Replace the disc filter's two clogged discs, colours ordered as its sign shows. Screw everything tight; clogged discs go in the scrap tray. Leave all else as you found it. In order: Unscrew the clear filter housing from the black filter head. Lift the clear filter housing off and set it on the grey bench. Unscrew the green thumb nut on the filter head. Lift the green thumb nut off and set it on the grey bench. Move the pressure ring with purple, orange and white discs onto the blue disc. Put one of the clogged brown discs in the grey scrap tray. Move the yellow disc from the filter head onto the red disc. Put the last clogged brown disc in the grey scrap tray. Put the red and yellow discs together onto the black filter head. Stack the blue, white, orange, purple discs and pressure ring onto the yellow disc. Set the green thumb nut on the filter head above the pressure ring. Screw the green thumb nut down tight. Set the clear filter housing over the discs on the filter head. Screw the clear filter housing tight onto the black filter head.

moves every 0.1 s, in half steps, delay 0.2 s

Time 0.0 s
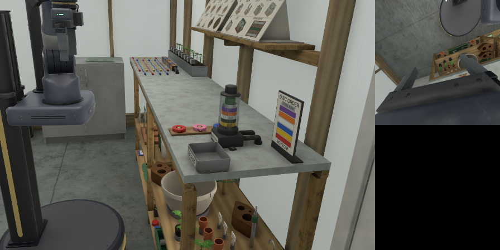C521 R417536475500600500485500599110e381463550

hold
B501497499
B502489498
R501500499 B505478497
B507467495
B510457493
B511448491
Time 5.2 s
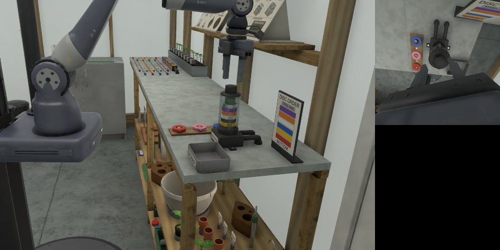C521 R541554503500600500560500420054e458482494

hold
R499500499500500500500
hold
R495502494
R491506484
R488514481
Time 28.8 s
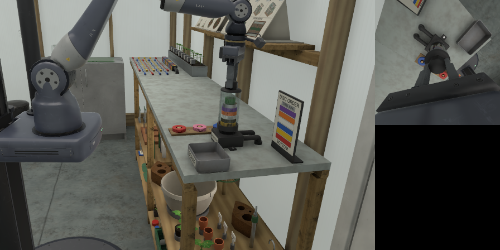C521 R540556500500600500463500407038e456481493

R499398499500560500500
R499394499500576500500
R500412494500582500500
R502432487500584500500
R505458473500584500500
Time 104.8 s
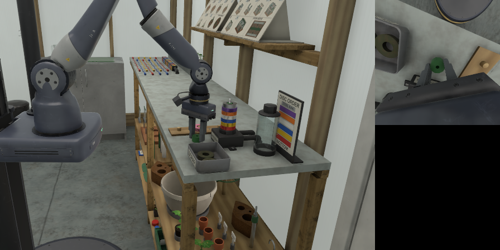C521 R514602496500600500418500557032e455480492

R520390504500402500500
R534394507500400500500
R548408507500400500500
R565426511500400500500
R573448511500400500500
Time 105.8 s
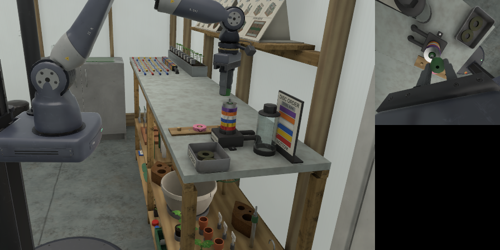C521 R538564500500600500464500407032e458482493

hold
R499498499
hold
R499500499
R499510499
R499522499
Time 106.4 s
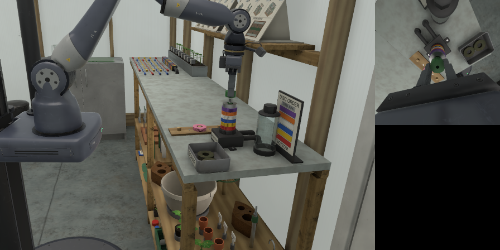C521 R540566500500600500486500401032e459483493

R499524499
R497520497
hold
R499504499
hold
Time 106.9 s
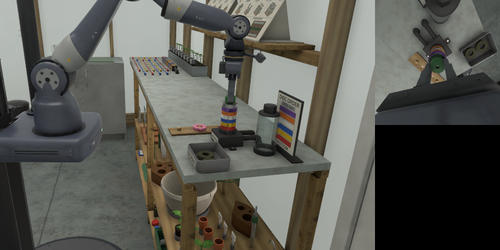C521 R540570500500600500486500401033e460484493

hold
R499504499500546500500
R499504499500592500500
R499504499500610500500
R499504499500614500500
R499504499500614500500
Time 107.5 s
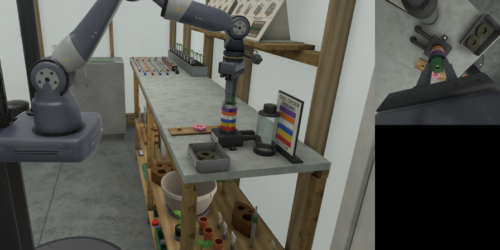C521 R540570500500600500438500421032e460484493

R499504499500614500500
R499504499500614500500
R499504499500614500500
R499504499500614500500
R499504499500614500500
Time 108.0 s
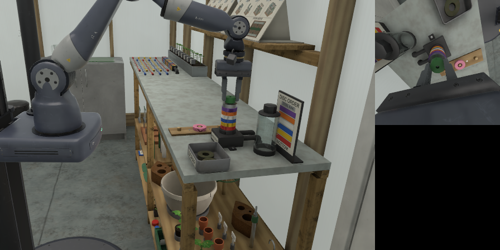C521 R540570500500600500401500514032e460484493

R499504499500614500500
R499504499500614500500
R499504499500612500500
R499504499500612500500
R499504499500614500500
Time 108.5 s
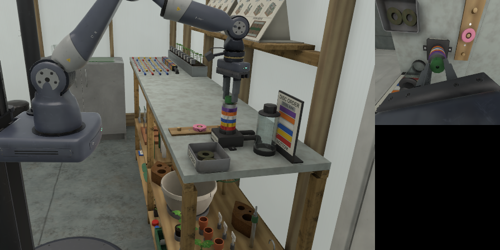C521 R540570500500600500462500592032e460484494

R499502499500614500500
R499502499500614500500
R499502499500616500500
R499502499500614500500
R499502499501614499500
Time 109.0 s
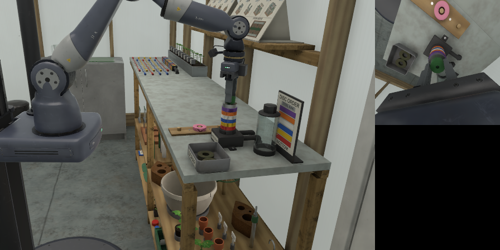C521 R540570500500600500561500580032e460484494

R499500499501614499500
R499500499500614500500
R499500499500614500500
R499500499501614499500
R499500499500614500500
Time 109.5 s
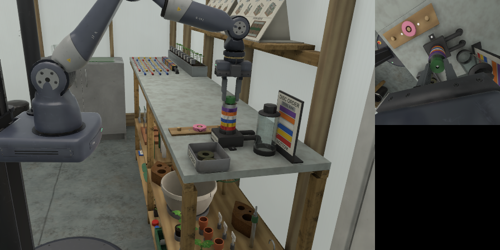C521 R540571501500600500599500488032e460484494

R499500499500612500500
R499498499500612500500
R499498499500602500500
R499498499500566500500
hold
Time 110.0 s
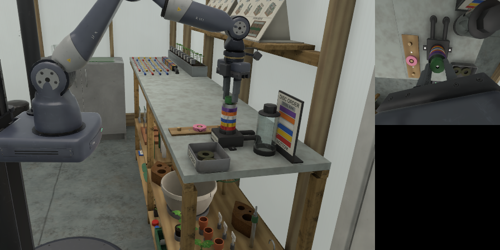C521 R540571500500600500541500409032e460484494

R499498499500504500500
hold
hold
R499498499500500500510
hold
hold
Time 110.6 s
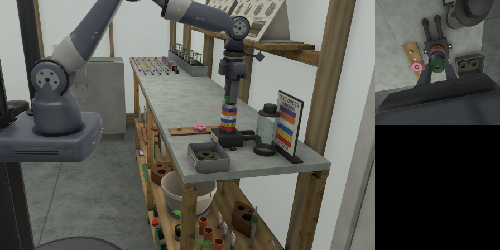C521 R540571500500600500531500405032e460484494

hold
R496498498500492500516
R496498498499454499500
R499498499499412499500
R499500499500390500500
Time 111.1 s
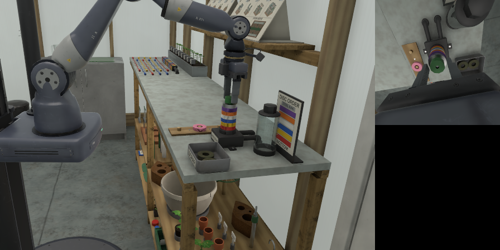C521 R540570500500600500537500407056e460484494

R499500499501386501500
R497498500500386500500
R497498500500388500500
R497498500500386500500
R499500499500386500500
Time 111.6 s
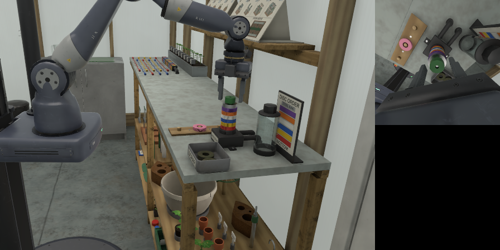C521 R540571500501600500598499482058e460484494

R497498497500388500500
R497498497500386500500
R499498499500386500500
R497498500500386500500
R497498500500386500500
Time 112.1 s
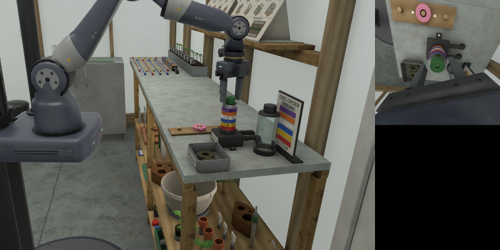C521 R540571500501600500564500577058e460484494

R497498500500386500500
R499500499500386500500
R499500499500388500500
R499498499500386500500
R497498500499386499500
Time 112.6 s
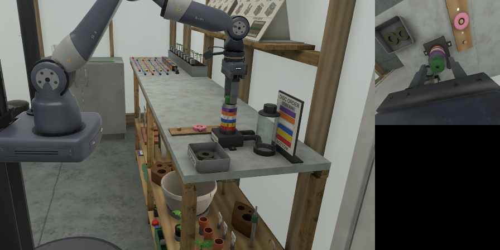C521 R540571500500600500464500593058e460484493

R497498500499386499500
R499498499500388500500
R499498499500386500500
R497498497500386500500
R497498500500386500500
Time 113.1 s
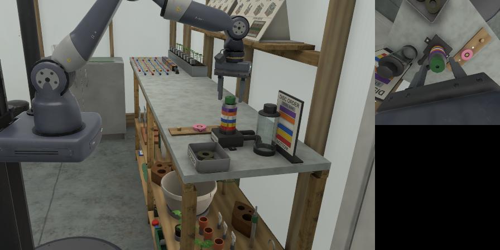C521 R540571500500600500401500515058e460484493

R499498499500386500500
R499500499499388499500
R499498499499396499460
R497498500500434500460
R497498500500474500460
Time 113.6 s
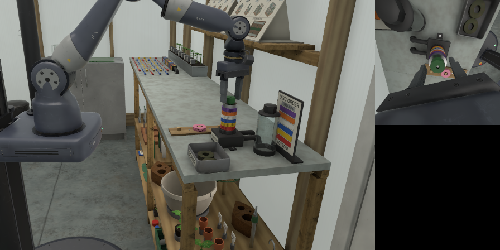C521 R540571500500600500438500422058e460484494

R497498497500496500460
R499498499500500500461
hold
hold
hold
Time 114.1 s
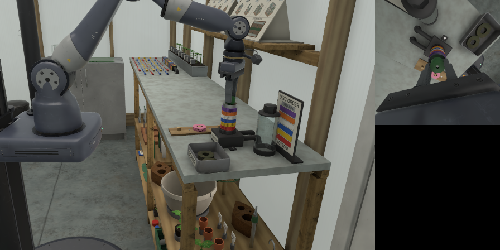C521 R540571500500600500455500411033e460484494

R499498499500548500500
R499498499500596500500
R499498499501612499500
R499498499501614499500
R499498499501614499500
R499498499501614499500
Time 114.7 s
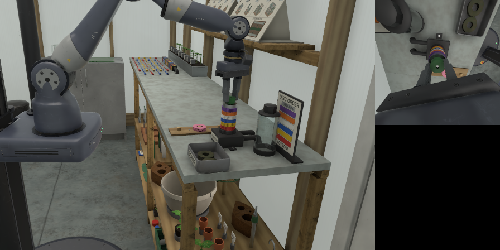C521 R540571500500600500410500457032e460484494

R499498499501612499500
R499498499501612499500
R499498499501612499500
R499498499500614497500
R499498499499614499500
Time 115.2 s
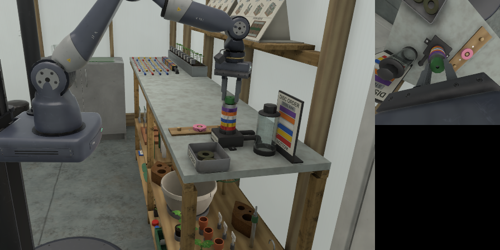C521 R540571500500600500418500557032e460484494

R499498499499614499500
R499498499499612499500
R499498499499612499500
R499498499499614499500
R499498499499614499500
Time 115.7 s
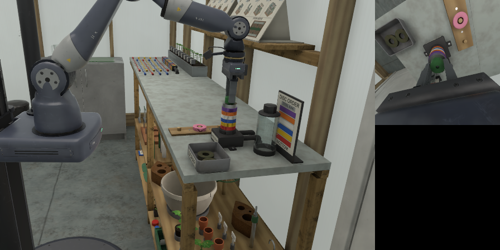C521 R540571500500600500509500600032e460484494

R499498499499612499500
R499498499499614499500
R499498499500616500500
R499498499500616500500
R499498499500614500500
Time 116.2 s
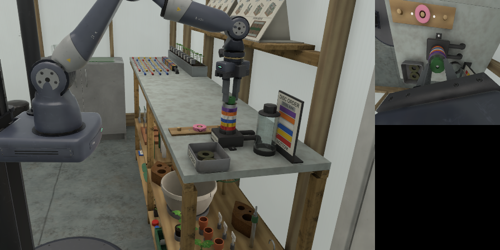C521 R540571501500600500591500541032e460484494

R499498499500614500500
R499498499500614500500
R499498499500612500500
R499498499500614500500
R499498499500608500500
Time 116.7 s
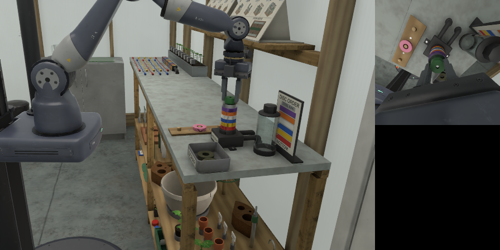C521 R540571501500600500581500441032e460484494

R499498499500568500500
R499498499500524500500
hold
hold
R499498499500500500510
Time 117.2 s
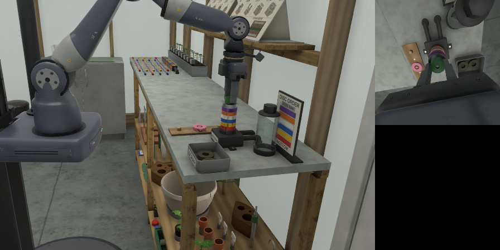C521 R540571500500600500531500405032e460484494

hold
hold
hold
R496498498500492500516
R496498498500452500500
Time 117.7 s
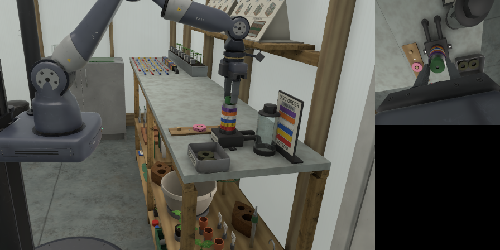C521 R540571500500600500531500405042e460484494

R499498499500410500500
R499500499500390500500
R499500499500384500500
R497498500500384500500
R497498500500386500500
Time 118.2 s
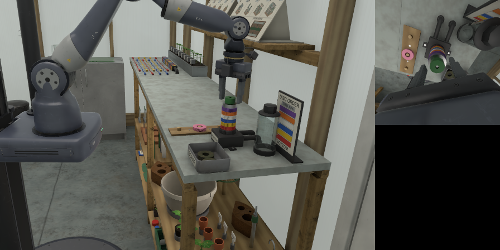C521 R540571500500600500588500453059e460484494

R497498500500384500500
R499498499500382500500
R499498499500384500500
R497498497500386500500
R497498497500384500500
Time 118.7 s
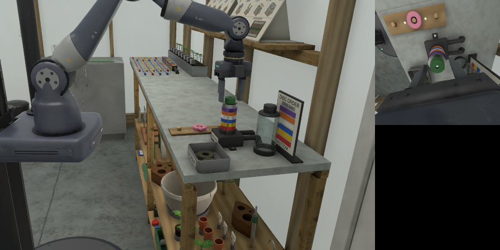C521 R540571500501600500584500555059e460484494

R497498500500384500500
R497498500500384500500
R497500500500384500500
R499498499500386500500
R499498499500386500500
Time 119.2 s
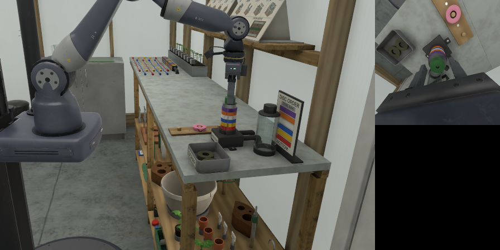C521 R540571500501600500491500600059e460484494

R499498499500386500500
R499500499499386499500
R499498499499386499500
R497498500500386500500
R497498500500384500500
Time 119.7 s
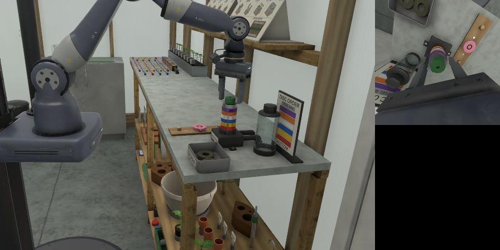C521 R540571500501600500409501541059e460484494

R499498499500392500460
R499498499500432500460
R497500497500476500460
R496498498500496500460
R497498500500500500464
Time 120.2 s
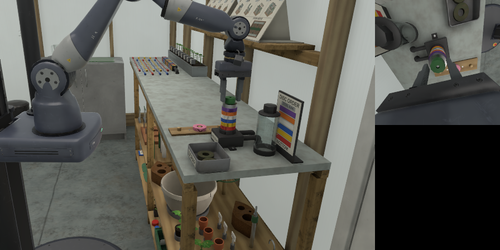C521 R540571500500600500405500469036e460484493

hold
R497496500500508500500
R497498500500548500500
R497498500500590500500
R497498500500612500500
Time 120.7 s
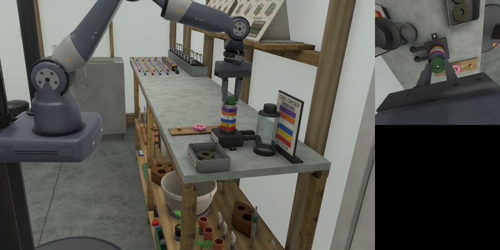C521 R540571500500600500402500482033e460484493

R499498499500616500500
R500498500500616500500
R500498500500614500500
R500498500500616500500
R500498500500616500500
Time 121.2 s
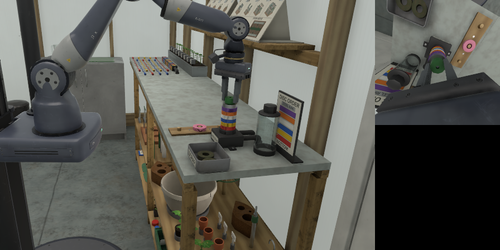C521 R540571500500600500436500577033e460484494

R500498500500614500500
R500498500500614500500
R500498497500616500500
R500498497500618500500
R500498497500616500500
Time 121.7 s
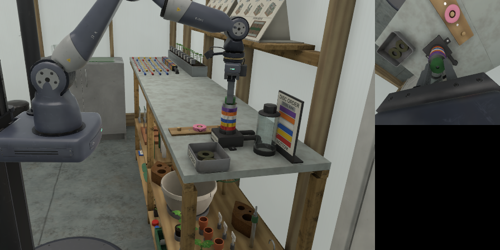C521 R540571501500600500536500593033e460484494

R500498497500614500500
R500498497500616500500
R500498497500616500500
R500498497500614500500
R500498497500614500500
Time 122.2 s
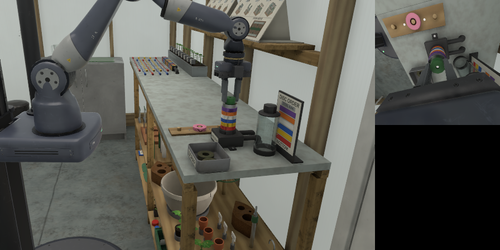C521 R540571501500600500599500511033e460484494

R497498497500616500500
R497498497500616500500
R497498497500616500500
R497498497500608500500
R497498497500568500500
